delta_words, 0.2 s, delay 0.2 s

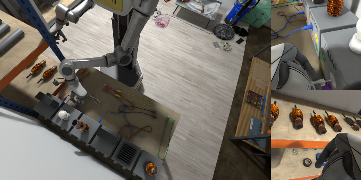R -510 874 757, 9 98 -19, -90 0 -44, 13, tips 16 30 122, 18 72 124, 7 47 80, -11 44 71. L -306 845 261, -40 85 -34, -87 -23 43, 0, tips 18 -40 122, 19 -63 124, 7 -49 67, -11 -47 60. Base. Camera 1720, 7 92 39, 100 -8 0

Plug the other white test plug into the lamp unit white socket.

R right 0 tipaway 0 open 1t500499500i500500500m500500499r500500499 L left 3 near 5 tipaway 0t500491497i502510495m500500500r500500500
